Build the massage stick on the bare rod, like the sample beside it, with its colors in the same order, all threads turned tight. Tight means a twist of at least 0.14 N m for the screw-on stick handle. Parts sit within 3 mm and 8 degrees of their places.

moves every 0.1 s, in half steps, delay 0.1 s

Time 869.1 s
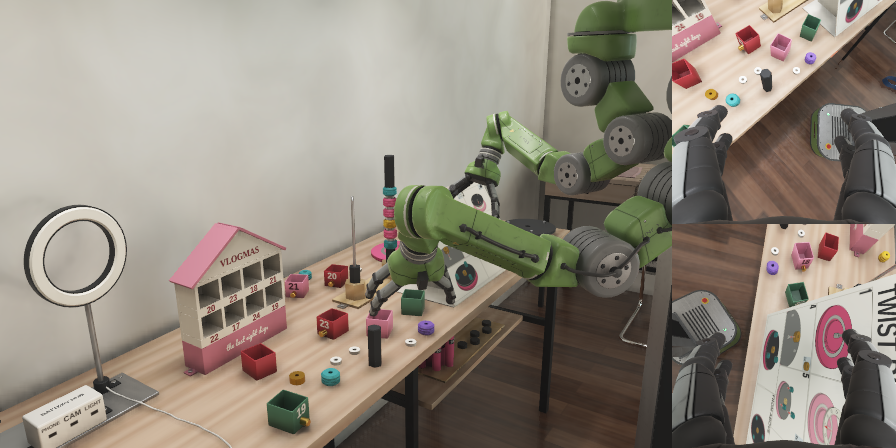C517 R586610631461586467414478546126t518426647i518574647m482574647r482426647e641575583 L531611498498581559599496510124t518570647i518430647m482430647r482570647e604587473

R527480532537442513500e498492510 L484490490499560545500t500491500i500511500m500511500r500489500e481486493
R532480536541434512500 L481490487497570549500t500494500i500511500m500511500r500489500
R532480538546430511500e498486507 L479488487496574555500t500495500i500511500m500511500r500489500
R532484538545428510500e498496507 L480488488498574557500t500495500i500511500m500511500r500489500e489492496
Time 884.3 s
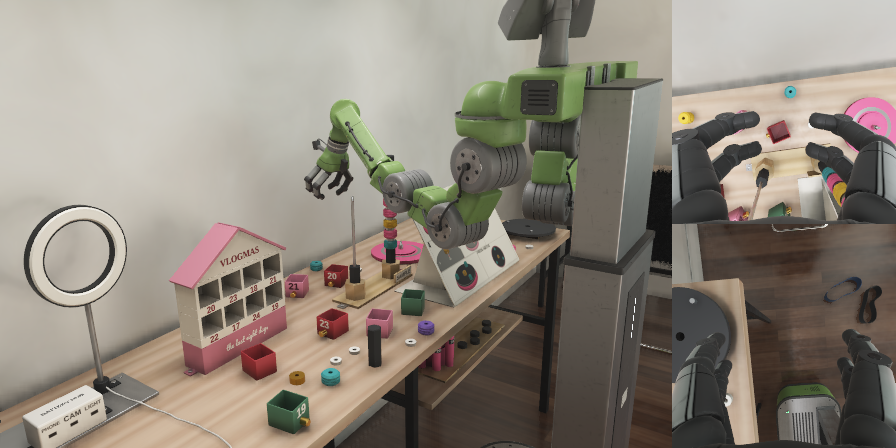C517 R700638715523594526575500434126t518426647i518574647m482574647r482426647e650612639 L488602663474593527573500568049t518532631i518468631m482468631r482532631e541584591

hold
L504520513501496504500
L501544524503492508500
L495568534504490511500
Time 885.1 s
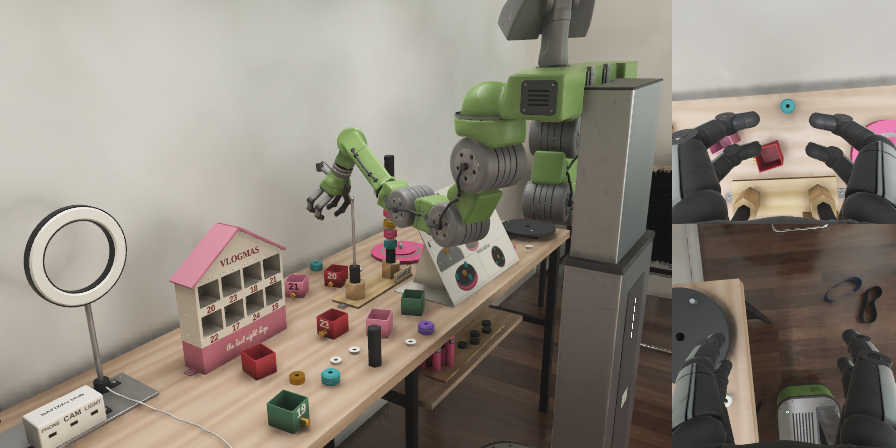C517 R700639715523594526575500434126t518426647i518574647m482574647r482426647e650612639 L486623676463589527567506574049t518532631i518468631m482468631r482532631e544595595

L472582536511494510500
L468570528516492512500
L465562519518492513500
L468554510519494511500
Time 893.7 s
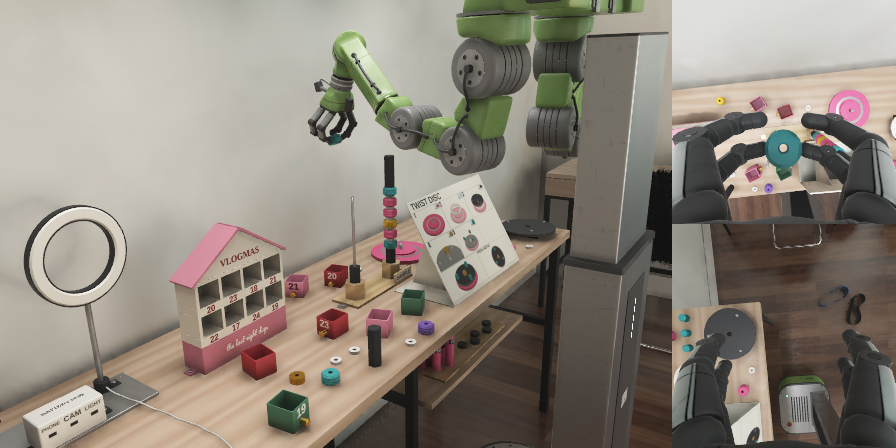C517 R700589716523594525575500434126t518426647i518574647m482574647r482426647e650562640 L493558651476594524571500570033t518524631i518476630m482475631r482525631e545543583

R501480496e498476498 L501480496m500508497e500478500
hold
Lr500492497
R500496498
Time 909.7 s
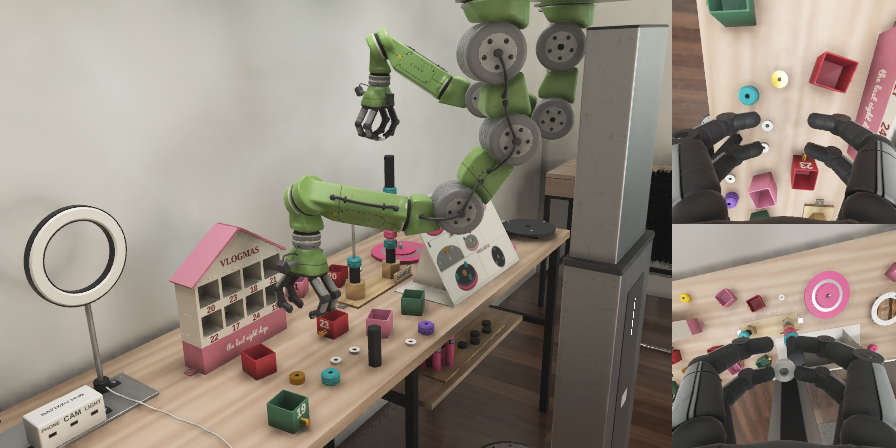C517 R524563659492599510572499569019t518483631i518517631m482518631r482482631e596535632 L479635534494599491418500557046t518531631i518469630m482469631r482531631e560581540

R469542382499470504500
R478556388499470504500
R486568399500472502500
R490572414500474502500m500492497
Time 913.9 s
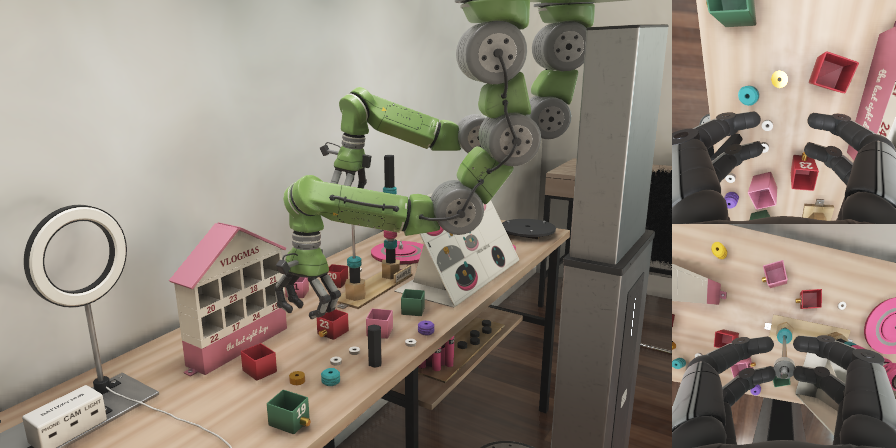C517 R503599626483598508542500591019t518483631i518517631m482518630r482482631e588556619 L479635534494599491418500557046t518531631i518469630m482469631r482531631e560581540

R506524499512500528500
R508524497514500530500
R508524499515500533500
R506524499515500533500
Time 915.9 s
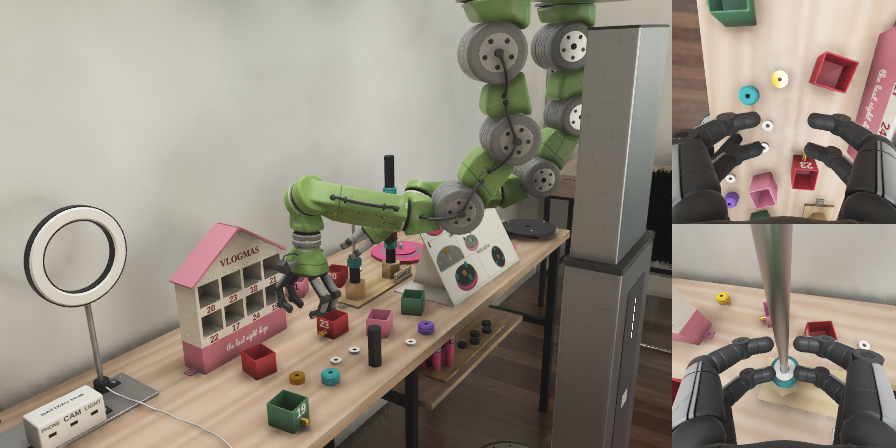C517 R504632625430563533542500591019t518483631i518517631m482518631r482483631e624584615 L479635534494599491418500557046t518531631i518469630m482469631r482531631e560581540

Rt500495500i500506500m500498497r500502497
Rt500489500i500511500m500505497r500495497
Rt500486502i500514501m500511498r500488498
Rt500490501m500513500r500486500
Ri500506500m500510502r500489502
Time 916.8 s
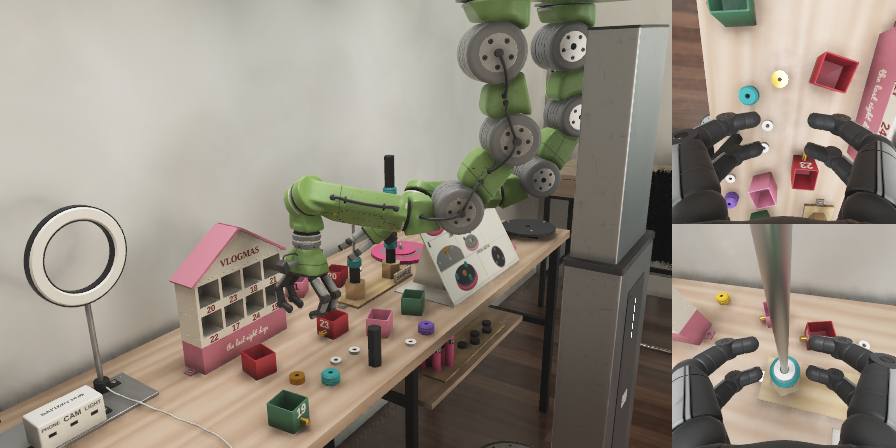C517 R504632625430563533542500591049t518468631i518532631m482532631r482468631e624584615 L479635534494599491418500557046t518531631i518469630m482469631r482531631e560581540

R520474491
R528452486496502499500
R531428484492504499500
R526406486488508498500
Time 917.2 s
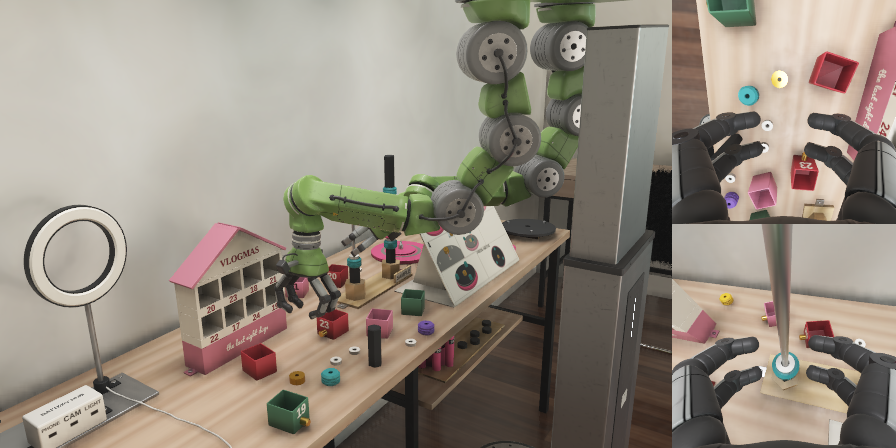C517 R508625623430564532543502590048t518468631i518533631m482532631r482467631e629583616 L479635534494599491418500557046t518531631i518469630m482469631r482531631e560581540

R522390489486510496500
R517378494484512496500
R516374502481514493500
R520374513479516493500
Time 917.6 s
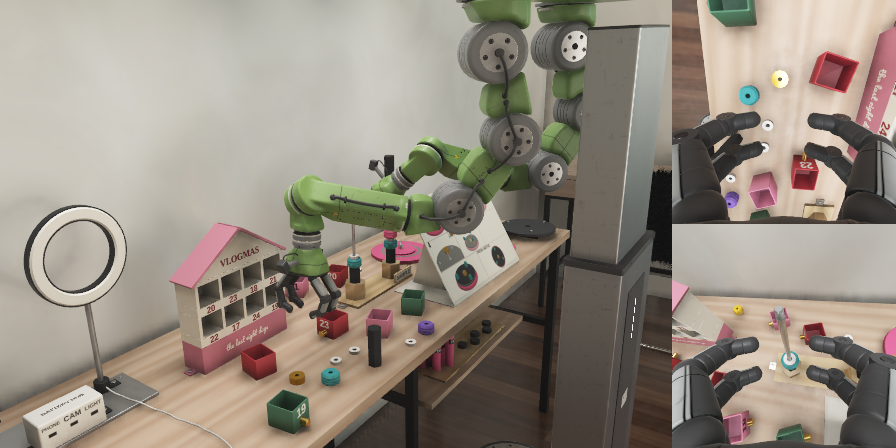C517 R512604621433568530549509587048t518468631i518533631m482532631r482467631e628580615 L480635534494599491418500557046t518531631i518469630m482469631r482531631e560581540

R523372526477518493500
R528378541477520493500
R536388556475522492500
R546404571475522490500
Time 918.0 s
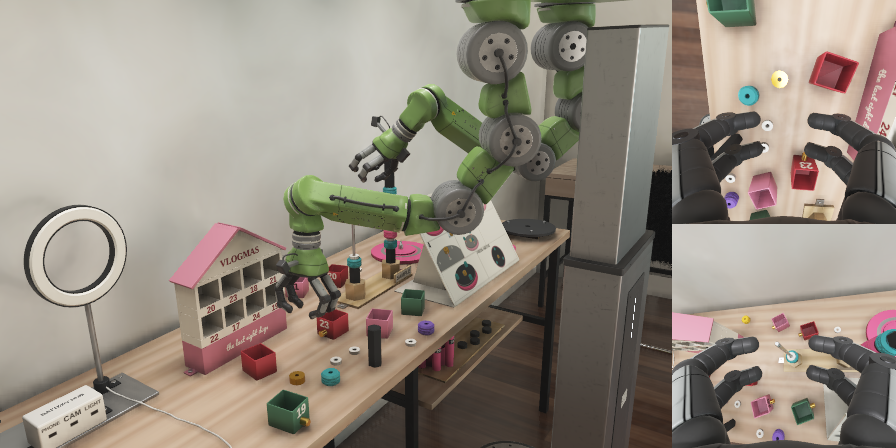C517 R517579626440576526560520578048t518468631i518533631m482532631r482467631e620572615 L479635534494599491418500557046t518531631i518469630m482469631r482531631e560581540

R556424589477522491500
R564448602481522491500
R569470607483520493500
R571486609483518493500
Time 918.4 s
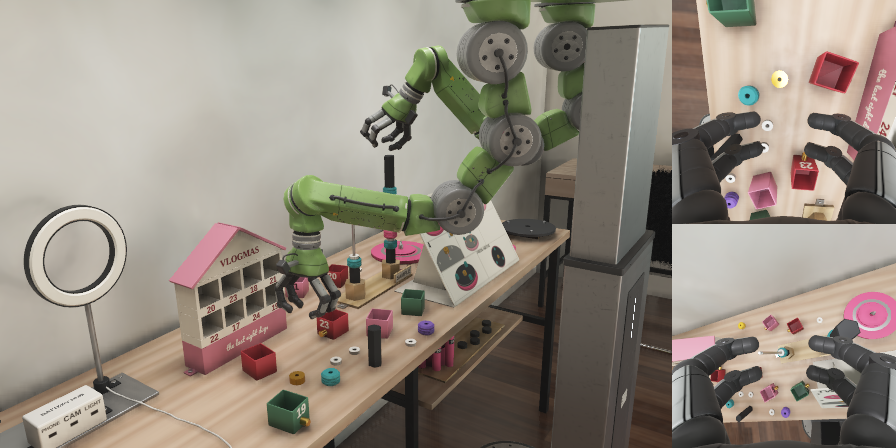C517 R528563643448583522572528564048t518468631i518533631m482532631r482467631e616563620 L479635534494599491418500557046t518531631i518469630m482469631r482531631e560581540

R573500610485516494500
R575512608489516492500
R574520606489516492500
R574524604489516494500
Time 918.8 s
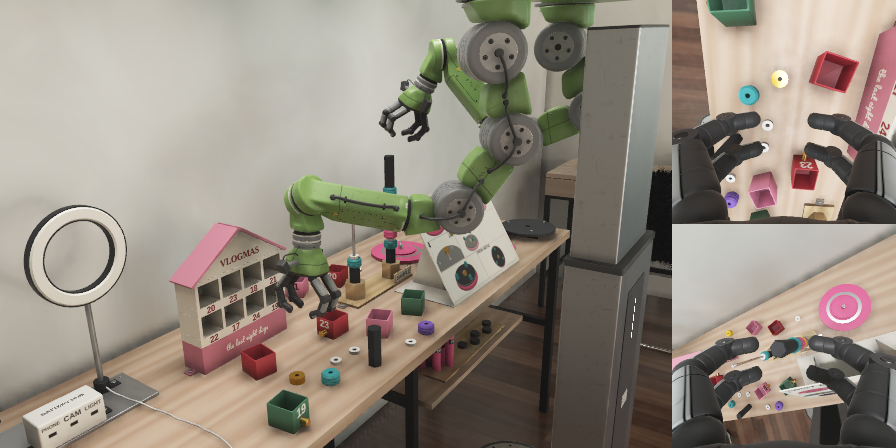C517 R543562666454587517580532551048t518468631i518533631m482532631r482467631e620560626 L480635534494599491418500557046t518531631i518469630m482469631r482531631e560581540

R574530602491514495500
R576536600491514493500
R577540598491514493500
R575542594493514495500
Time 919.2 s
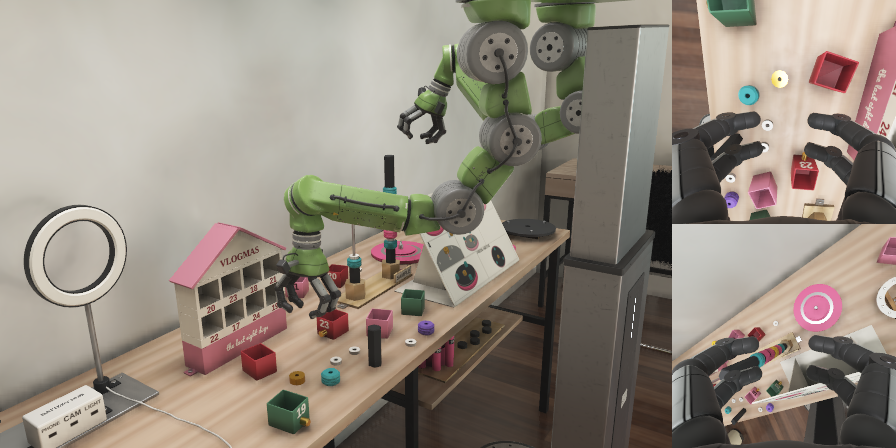C517 R558569688460590514586532540048t518468631i518533631m482532631r482467631e623559632 L480635534494599491418500557046t518531631i518469630m482469631r482531631e560581540

R576546590493514495500
R578550586493514493500
R579554584493514493500
R579558580491516493500
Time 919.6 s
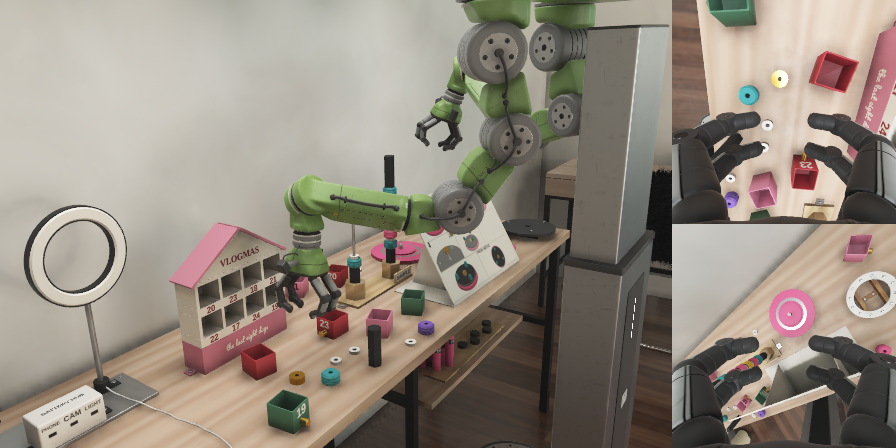C517 R577581710465593511591531528048t518468631i518533631m482532631r482467631e626560642 L480635535494599491418500557046t518531631i518469630m482469631r482531631e560581540

R582562577491516493500
R583566571491516493500
R584570563491518491500
R588576549492520489500
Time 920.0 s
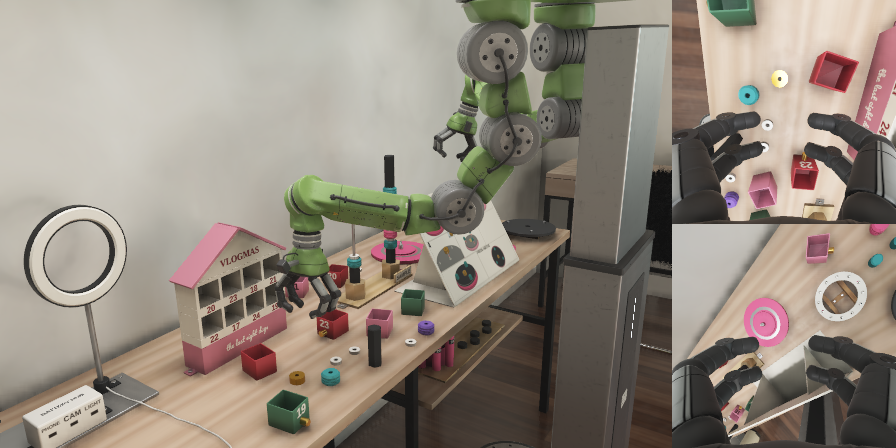C517 R594594726471595507595528514048t518468631i518533631m482532631r482467631e629561652 L480635535494599491418500557046t518531631i518469630m482469631r482531631e560581540

R590580535492522489500
R588586517490522486500
R587588499490524486500
R582590480490524484500
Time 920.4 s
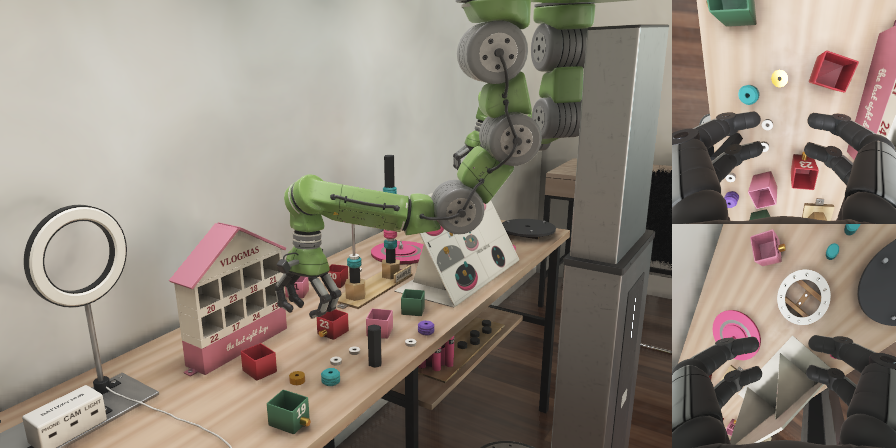C517 R613612732479598502598521497048t518468631i518533631m482532631r482467631e634564654 L480635535494599491418500557046t518531631i518469630m482469631r482531631e560581540

R578592463490524484500
R570590450490524484500
R564590439490522484500
R552586437492520487500
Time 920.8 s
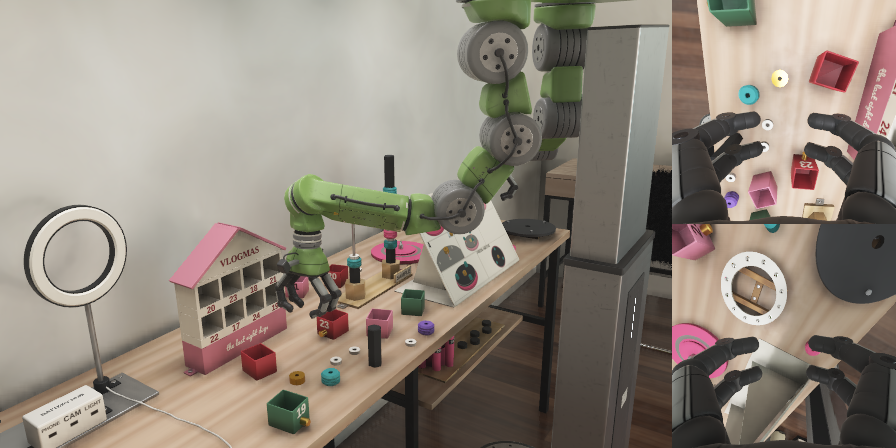C517 R628630725488599498597511480048t518468631i518533631m482532631r482467631e636570649 L480635535494599491418500557046t518531631i518469630m482469631r482531631e560581540

R541582441494516487500
R530572450497512490500
R519558464499508494500
R511542479498504498500
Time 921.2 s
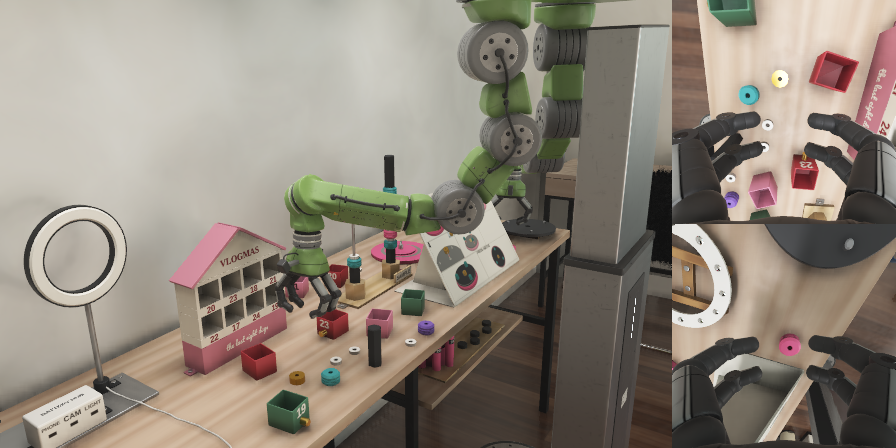C517 R638647713496600494595501468048t518468631i518533631m482532631r482467631e637576640 L480635535494599491418500557046t518531631i518469630m482469631r482531631e560581540

R505528491
R501514496
R500506498
hold
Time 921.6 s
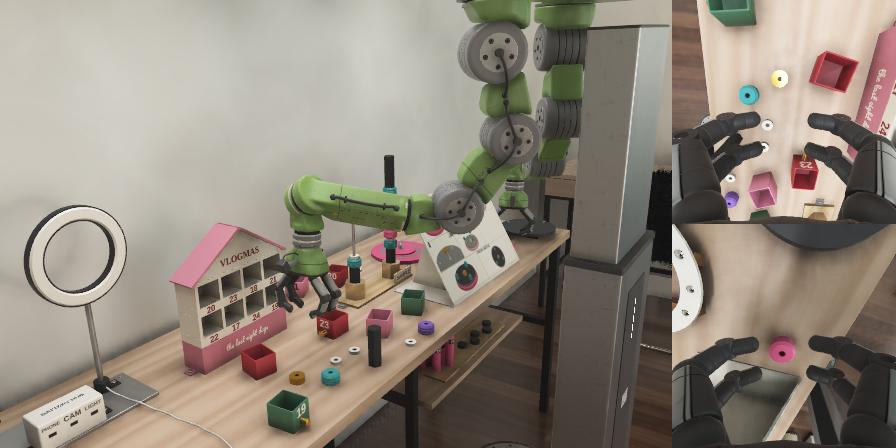C517 R639654710497600493594500467048t518468631i518533631m482532631r482467631e637578639 L480635535494599491418500557046t518531631i518469630m482469631r482531631e560581540

hold
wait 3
R498498498
hold
hold
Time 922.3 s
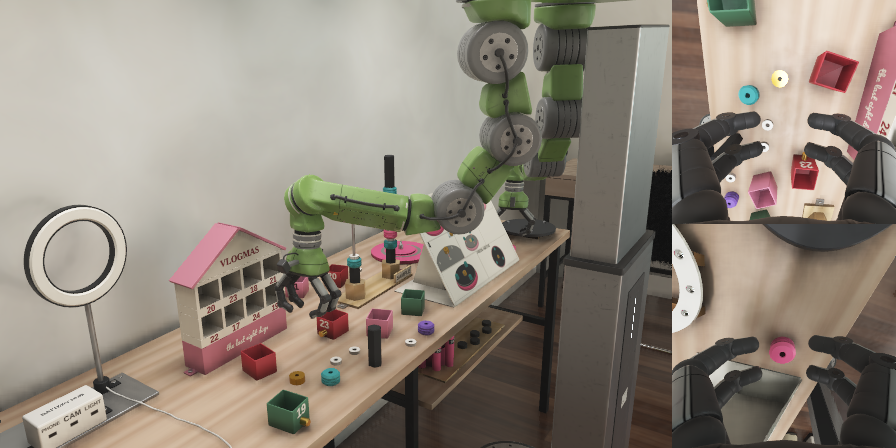C517 R639655710497600493594500467048t518468631i518533631m482532631r482467631e637578639 L480635535494599491418500557046t518531631i518469630m482469631r482531631e560581540

hold
R499516496
R495534493
R495548493
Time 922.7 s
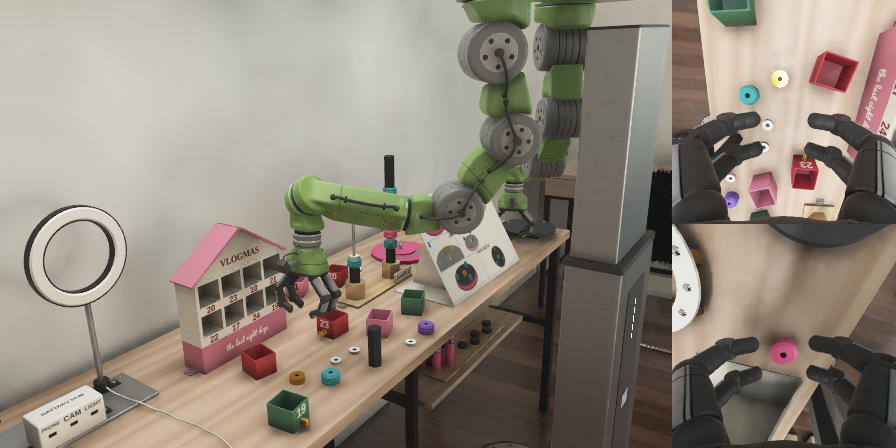C517 R638657710497600493594500467048t518468631i518533631m482532631r482467631e637578639 L480635535494599491418500557046t518531631i518469630m482469631r482531631e560581540

R498552498
R501542496
R502526498
R502510498
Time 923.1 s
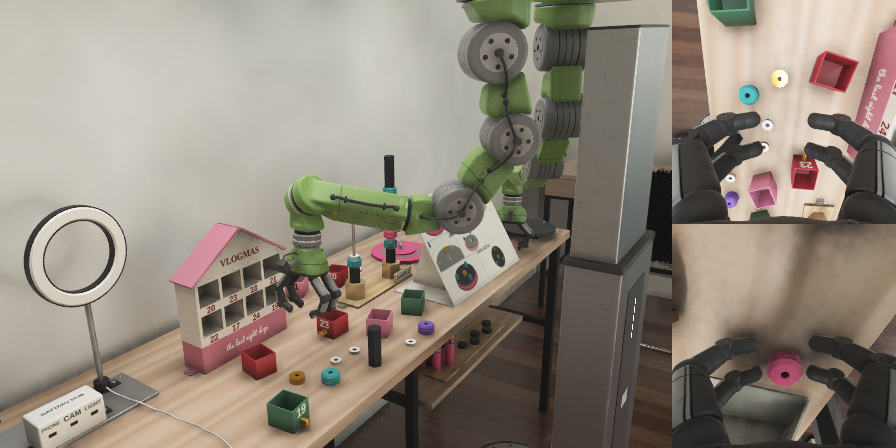C517 R638667709497600493594500467048t518468631i518533631m482532631r482467631e637580641 L480635535494599491418500557046t518531631i518469630m482469631r482531631e560581540

hold
hold
hold
R500500500t500502500i500497500m500497500r500503500
Rt500504500i500495500m500495500r500505500
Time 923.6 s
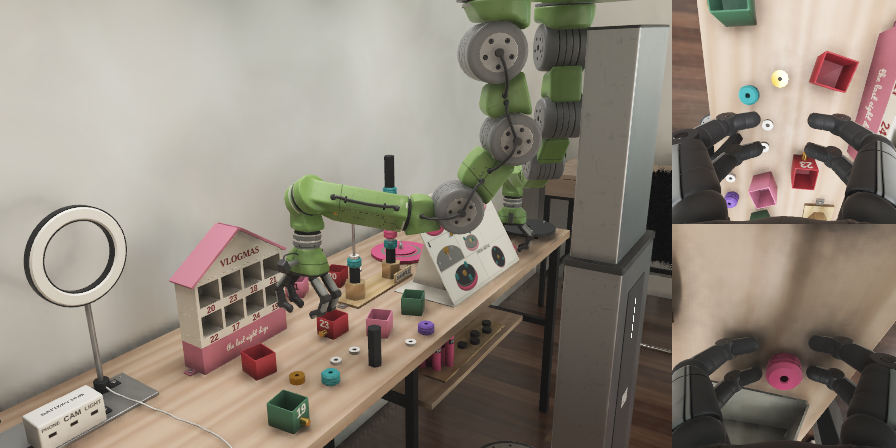C517 R638667709497600493594500467048t518468631i518533631m482532631r482467631e637580640 L480635535494599491418500557046t518531631i518469630m482469631r482531631e560581540

hold
Rt500504500i500494500m500495500r500506500
Rt500502499i500498499m500498499r500502499
Rt500504499i500495498m500495498r500505498
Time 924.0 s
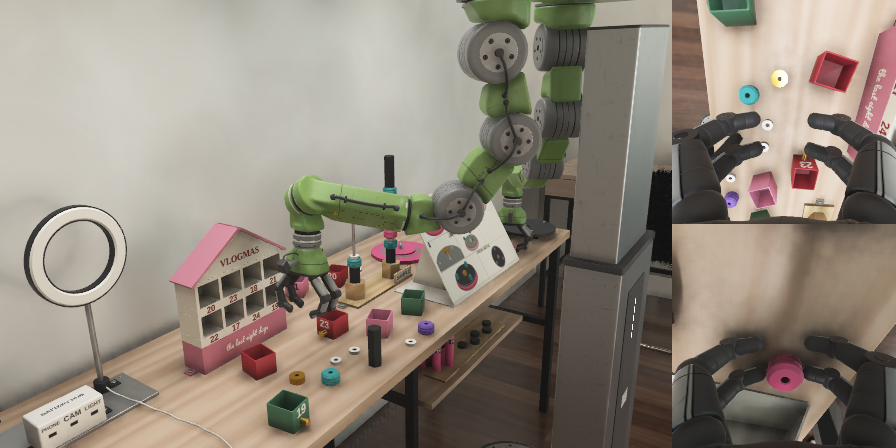C517 R638668709497600493594500467038t518473631i518527631m482527631r482473631e637580641 L480635535494599491418500557046t518531631i518469630m482469631r482531631e560581540

Rt500506498i500493497m500492497r500507497
Ri500493497m500492497r500508497
R502496498t500504499i500494498m500492497r500508497
R502490498t500497501i500504502m500500501r500501500
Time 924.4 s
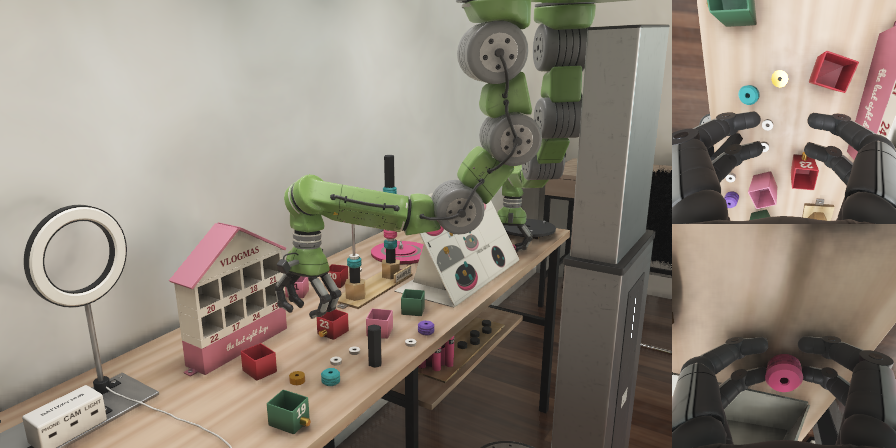C517 R638668709497600493594500467026t518478629i518521628m482525630r482474630e637580641 L480635535494599491418500557046t518531631i518469630m482469631r482531631e560581540

R500482498r500501501
R500474500
R503466507m500498500
R508454517500494500500m500498499
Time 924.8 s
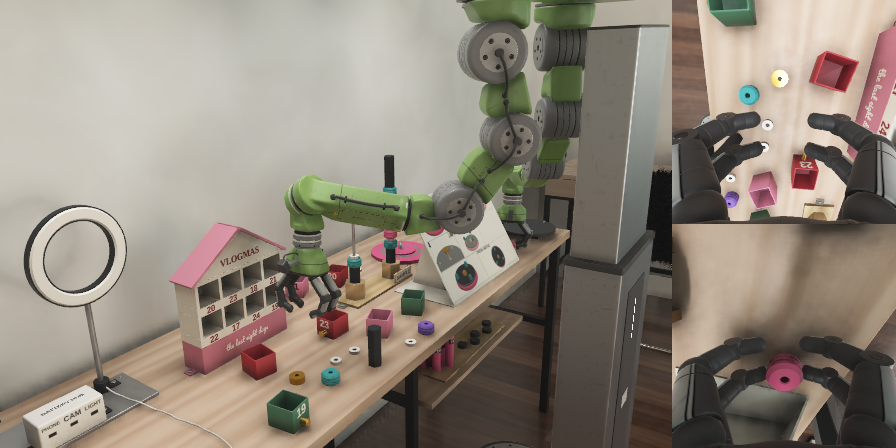C517 R638664709497600493594500467032t518475630i518524630m482526631r482474631e637580640 L480635535494599491418500557046t518531631i518469630m482469631r482531631e560581540

R512440532500490500500m500497499r500503499
R512426558500480500500
R505418578502472502500m500497499
R486414585502464502500r500503499
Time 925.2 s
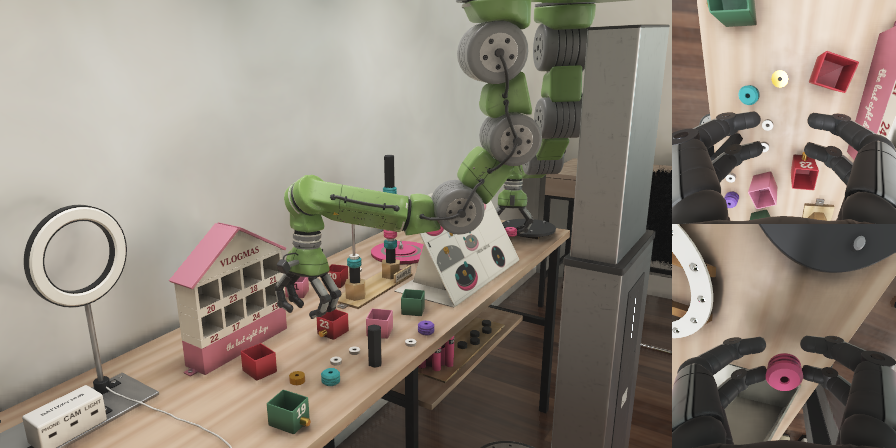C517 R640652717498600494597500474033t518475630i518524630m482526631r482474631e638576645 L480635534494599491418500557046t518531631i518469630m482469631r482531631e560581540

R460416577502462500500
R431420557502462500500m500496498
R407428529502466500500r500504498 L501500496
R394436503502472500500
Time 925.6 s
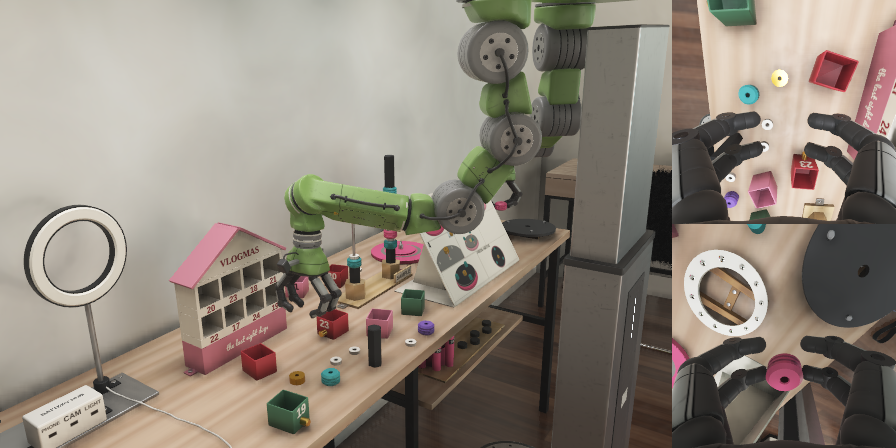C517 R632635733499600494600501501033t518475630i518524630m482526631r482474631e635567659 L480635535494599491418500557046t518531631i518469630m482469631r482531631e560581540

R389440488502478500500
R386446475500482500500
R385450469500484500500m500496499r500504499
R388456464500486500500
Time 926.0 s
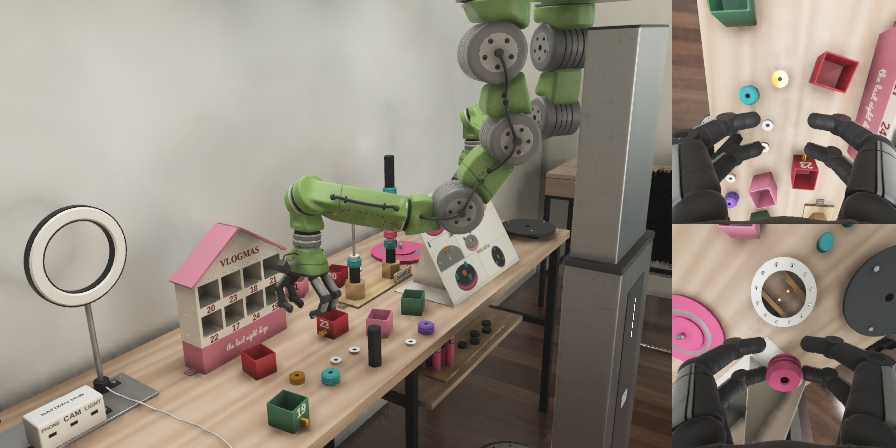C517 R605621731501600496598500521033t518475630i518524630m482526631r482474631e624562659 L480635534494599491418500557046t518531631i518469630m482469631r482531631e560581540

R388456462500486500500m500495499r500505499
R389458458500486502500
R392458454500486502500r500505498
R392458450500488500500m500495498
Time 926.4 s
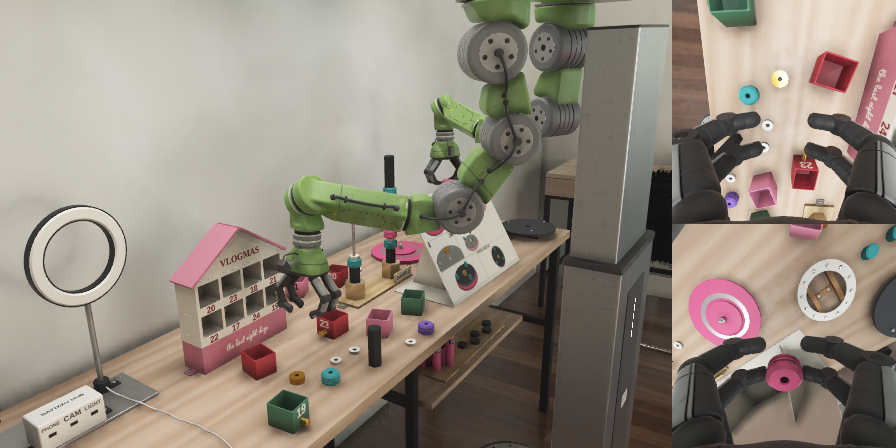C517 R580612723501600496595500531033t518475630i518524630m482525631r482475631e614558657 L480635535494599491418500557046t518531631i518469630m482469631r482531631e560581540

R392460448500488500500
R395460446500488500500r500505498
R395460444500488500500
R395462442500488500500
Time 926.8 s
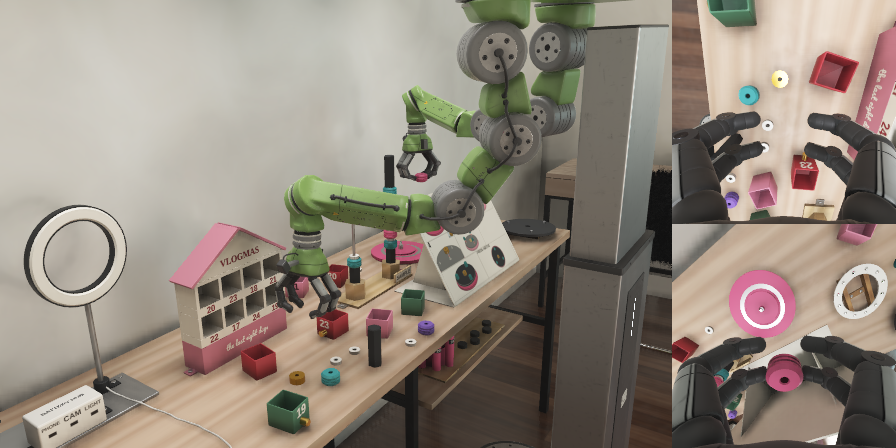C517 R560604713502600497592499539033t518475630i518524630m482525631r482475631e606554655 L480635534494599491418500557046t518531631i518469630m482469631r482531631e560581540

R396462436500488500500m500494498
R400464435500486500500
R401464431500486500500r500506498
R406464426498486500500
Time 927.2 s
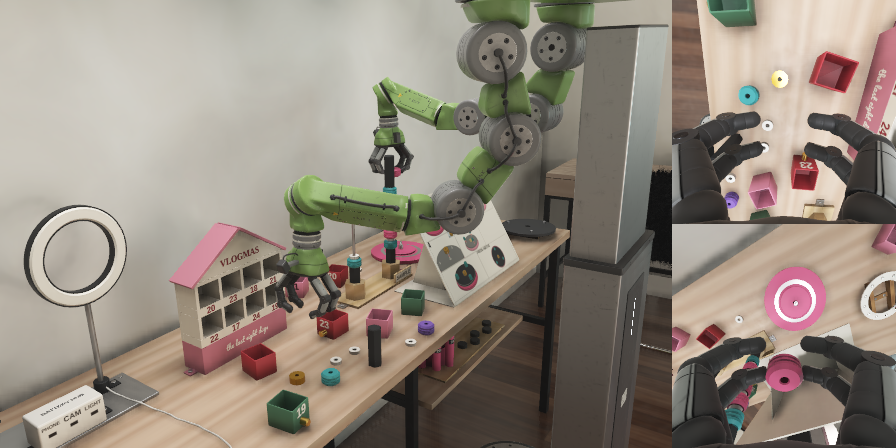C517 R534596698504600498587498549033t518475630i518524630m482525631r482475631e590546652 L480635534494599491418500557046t518531631i518469630m482469631r482531631e560581540

R408464422498486502500
R413466417500484502500
R420466412500482500500
R432468401500480500500
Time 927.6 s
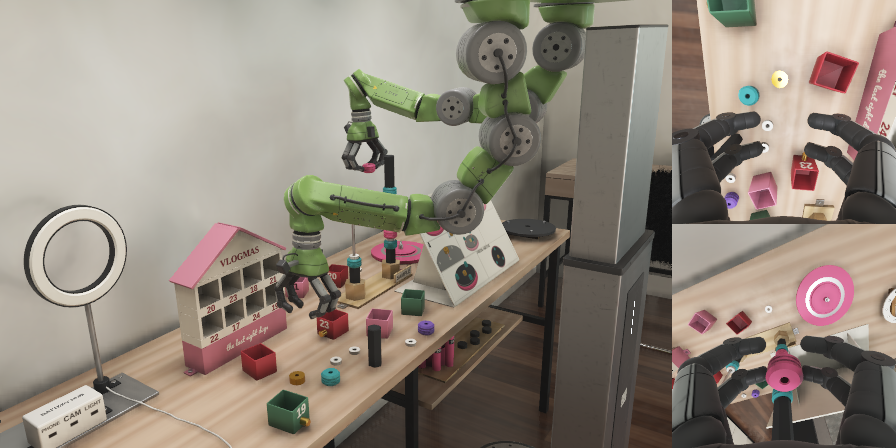C517 R514589681505600498581497558033t518475630i518524630m482525631r482475631e577538646 L479635534494599491418500557046t518531631i518469630m482469631r482531631e560581540

R443472393498476502500
R462478385498474502500m500493497
R483482380498472500500
R508490378498470500500
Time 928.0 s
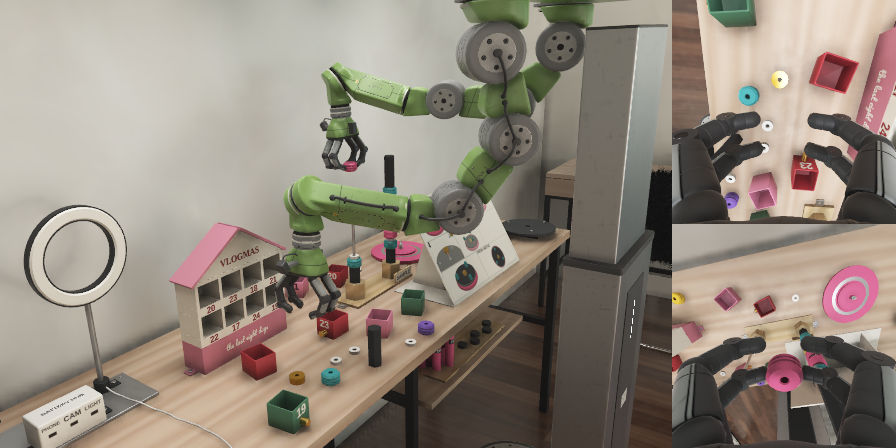C517 R503584661506600498571497570033t518475630i518524630m482525631r482475631e572535638 L479635534494599491418500557046t518531631i518469630m482469631r482531631e560581540

R526496378496470499500
R541506387496472499500r500507498
R547514400496474499500e545512454 Le498502500
R544520420496478499500e544508464 Le498504500
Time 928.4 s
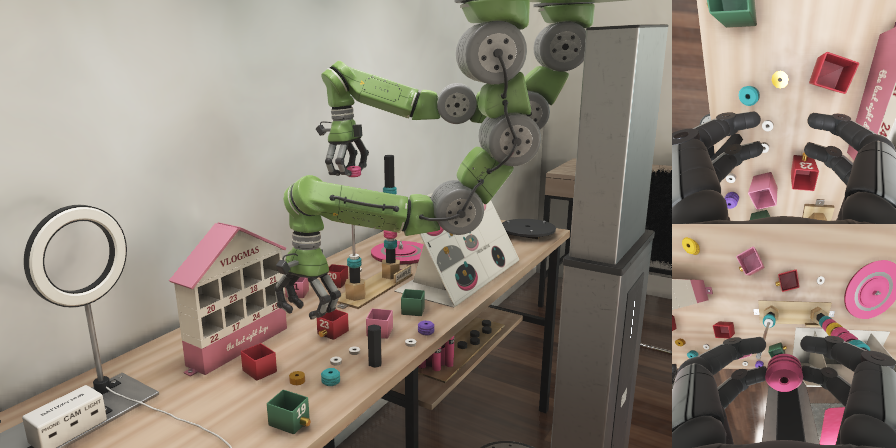C517 R507583635506600498555498584033t518475630i518524630m482525630r482475631e578538625 L479635534494599491418500557046t518531631i518469630m482469631r482531631e560581540

R537524439496482499500
R519524464498490500500r500507497
R504520484498496500500
R501512494m500493498
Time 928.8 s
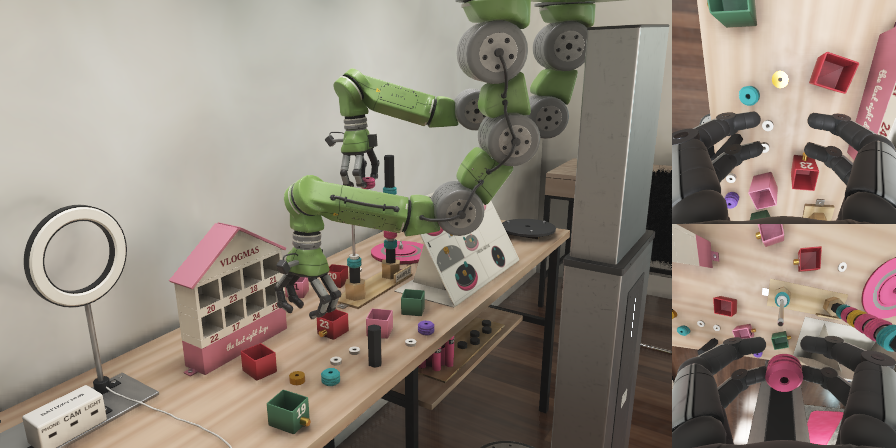C517 R514588621506600498543500590033t518475630i518524630m482525630r482475631e585541619 L480635534494599491418500557046t518531631i518469630m482469631r482531631e560581540

hold
R504498501500500500500
hold
R502498502
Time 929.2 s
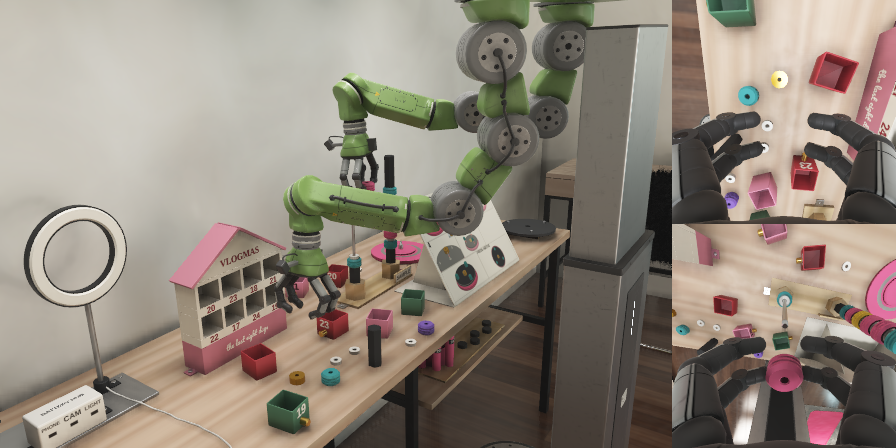C517 R513590621507600497542500591033t518475630i518524630m482525631r482475630e585542619 L479635534494599491418500557046t518531631i518469630m482469631r482531631e560581540

R489498508
R476498515r500507498
R467500517
R465504519
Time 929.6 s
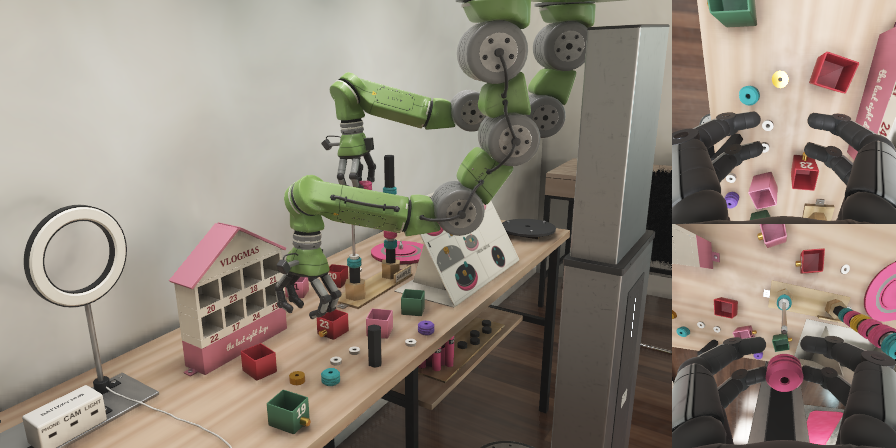C517 R511590622507600497543500591033t518475630i518524630m482525631r482475630e582541620 L480635534494599491418500557046t518531631i518469630m482469631r482531631e560581540

R473506516
R482506512
R493508507r500508497
R500510502
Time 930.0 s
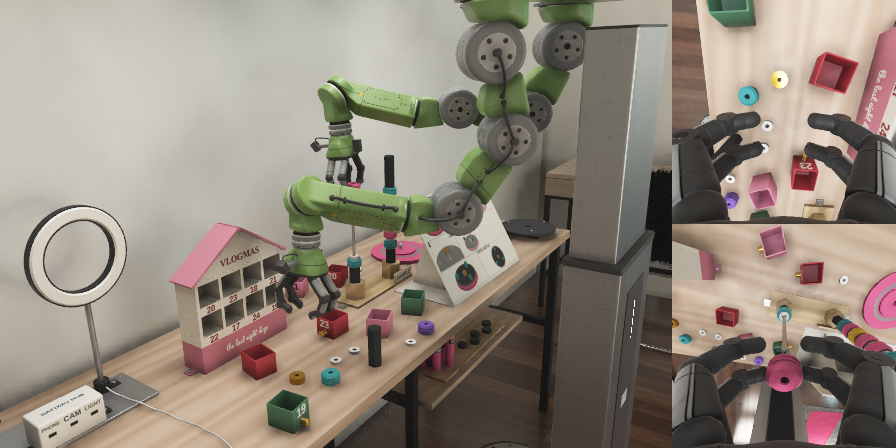C517 R504591625507600497542500591033t518475630i518524630m482525631r482475631e576539621 L479635534494599491418500557046t518531631i518469630m482469631r482531631e560581540

R502512500
R502512500
R504516501m500492497
R504524501
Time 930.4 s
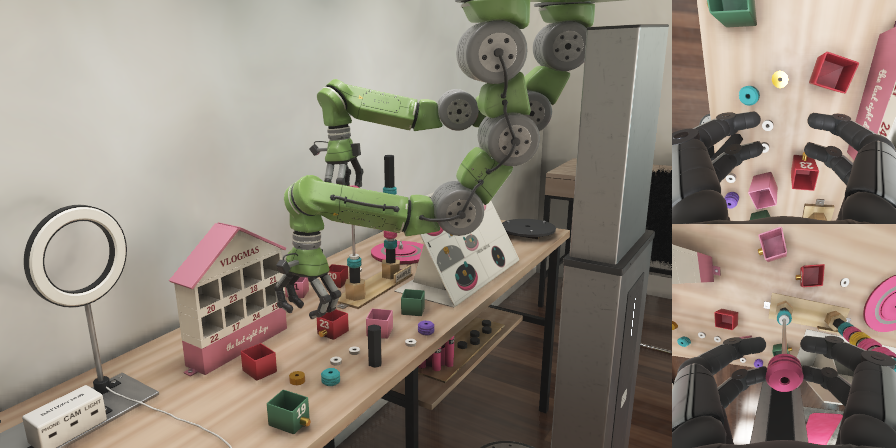C517 R503594626507600497542500591033t518475630i518524630m482525631r482475630e576541622 L480635534494599491418500557046t518531631i518469630m482469631r482531631e560581540

R504530501502500502500
R504532501503500507500
R504530499506500515500
R504522499511500524500
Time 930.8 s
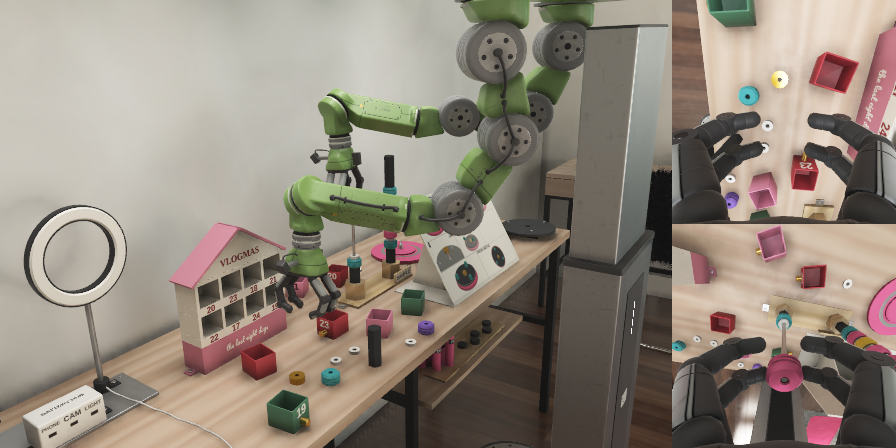C517 R503601626504600499542500591033t518475630i518524630m482525631r482475630e579547621 L479635534494599491418500557046t518531631i518469630m482469631r482531631e560581540

R506520501514500528500
R506518501514500530500
R504518499515500533500
R504516499515500533500
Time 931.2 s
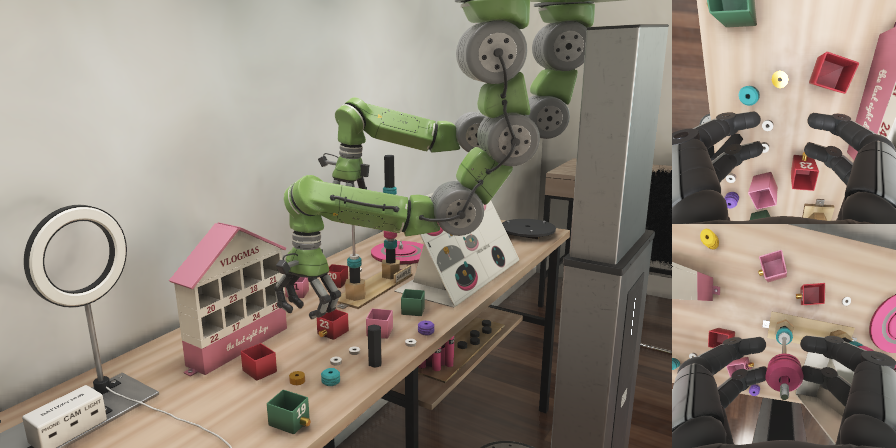C517 R503605626486599507543500590033t518475630i518524630m482525631r482475630e588556619 L480635534494599491418500557046t518531631i518469630m482469631r482531631e560581540

R504516501515500533500
R504516501515500533500
R506518499515500533500m500491497
R506516499515498533500
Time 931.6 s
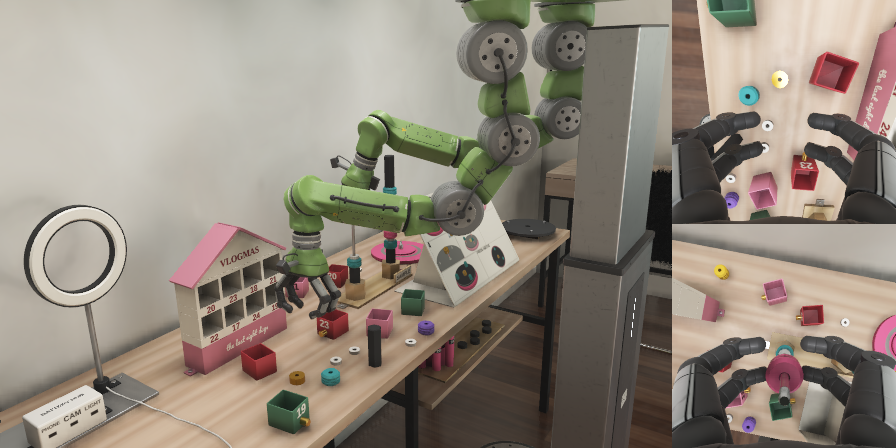C517 R502608626463591518543499590033t518475630i518524630m482525631r482475630e601567616 L479635534494599491418500557046t518531631i518469630m482469631r482531631e560581540

R508518499515500533500
R506518499515500533500r500508498
R506522499515500533500
R506528499513500532500
